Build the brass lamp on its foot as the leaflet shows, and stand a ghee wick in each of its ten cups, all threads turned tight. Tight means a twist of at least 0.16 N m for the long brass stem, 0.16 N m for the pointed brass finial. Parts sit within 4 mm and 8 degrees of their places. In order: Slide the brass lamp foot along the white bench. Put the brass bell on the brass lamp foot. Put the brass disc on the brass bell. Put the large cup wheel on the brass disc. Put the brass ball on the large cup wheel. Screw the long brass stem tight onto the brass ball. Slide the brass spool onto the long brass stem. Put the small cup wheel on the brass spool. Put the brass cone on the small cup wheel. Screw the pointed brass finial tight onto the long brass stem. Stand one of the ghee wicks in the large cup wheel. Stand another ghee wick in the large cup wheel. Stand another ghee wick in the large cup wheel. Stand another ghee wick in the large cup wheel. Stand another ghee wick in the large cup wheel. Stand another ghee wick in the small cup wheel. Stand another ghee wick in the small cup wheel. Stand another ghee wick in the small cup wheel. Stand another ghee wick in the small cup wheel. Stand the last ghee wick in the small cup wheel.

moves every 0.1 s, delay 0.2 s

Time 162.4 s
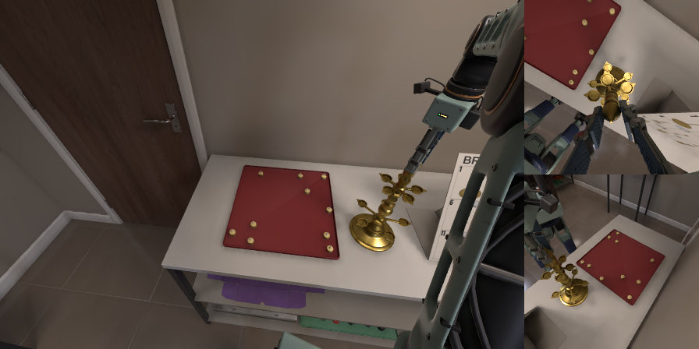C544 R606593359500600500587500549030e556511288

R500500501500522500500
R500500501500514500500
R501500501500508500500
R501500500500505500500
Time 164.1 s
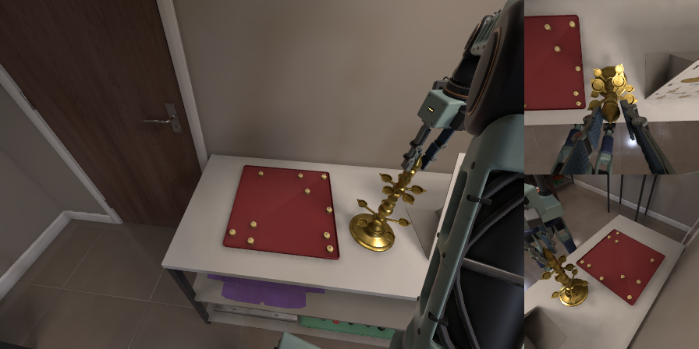C544 R606593359500600500600500509045e554512289

hold
hold
hold
R499493504
R499485509
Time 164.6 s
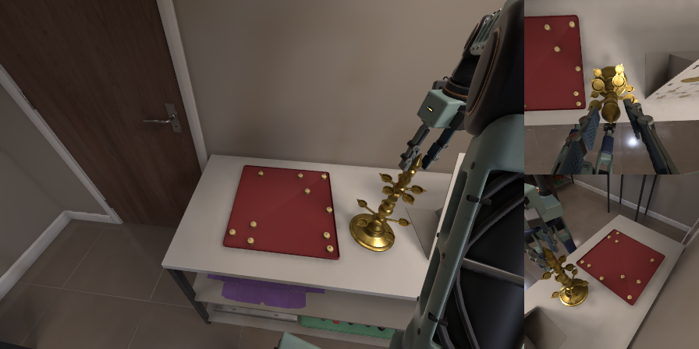C544 R606593359500600500600500509047e554512289

R499478513
R498476515
R497482516499497500500
R495493516497492500500
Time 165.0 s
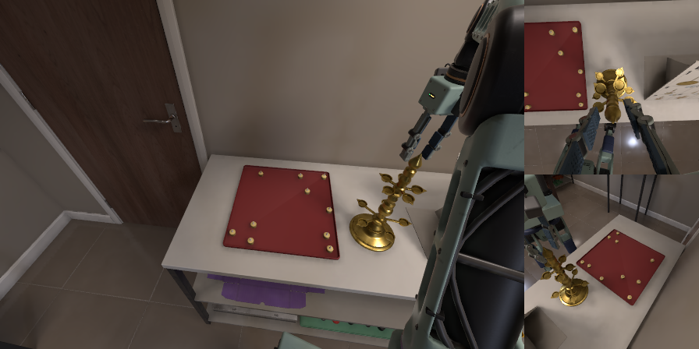C544 R605584364500600500600500509047e555514292

R492508520495486499500
R488520526493481498500
R485529531491476497500
R483535533490472495497
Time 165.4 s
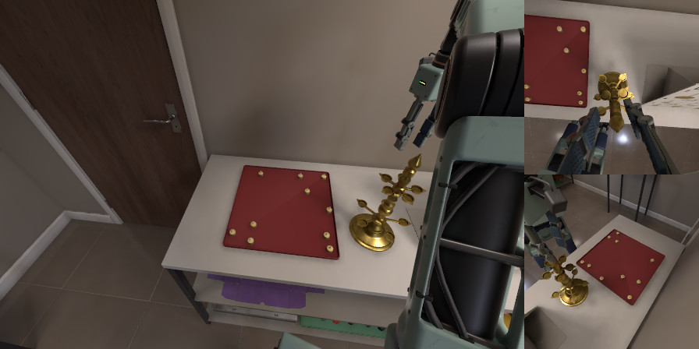C544 R602586373502600493596500528047e557521302

R483538533490471494500
R482538532491471493500
R483540531493471492500
R483539531494471492500
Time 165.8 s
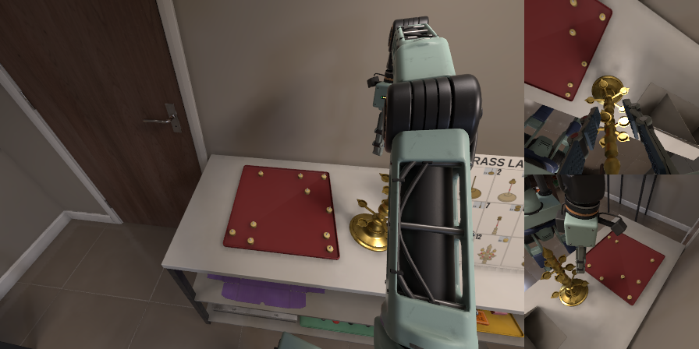C544 R594604389519596481572500570044e554539318

R483539531494471491500
R484540531495471490500
R484540531497471489500
R484540531498471489497
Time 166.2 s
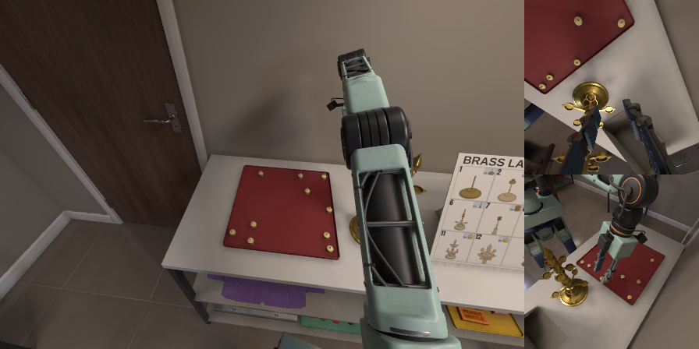C544 R588619401537591483540501592044e545554326

R484540531499471488500
R484541531501470488500
R484541530502471489500
R486540528503471490500
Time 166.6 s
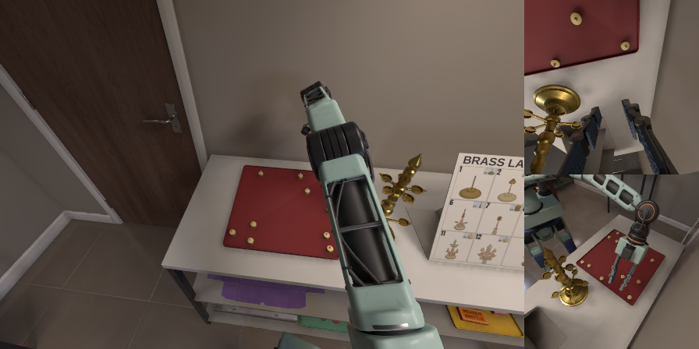C544 R581637415556583502496500600041e533561328

R488539524504474491500
R489534519505477492500
R494523512504484495500
R498514505502491497500
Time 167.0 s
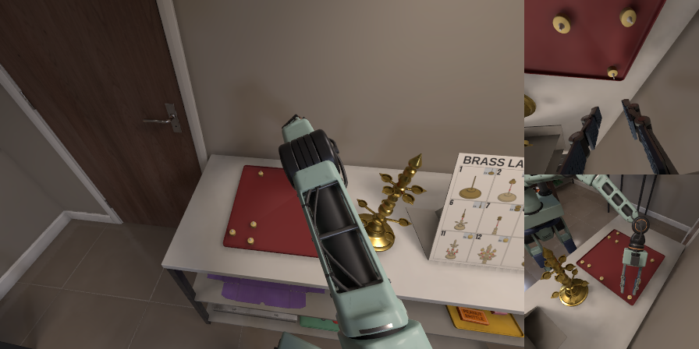C544 R576654426562573528459500591041e522565328

R500507502502495499500
R499505501501497500500
hold
hold
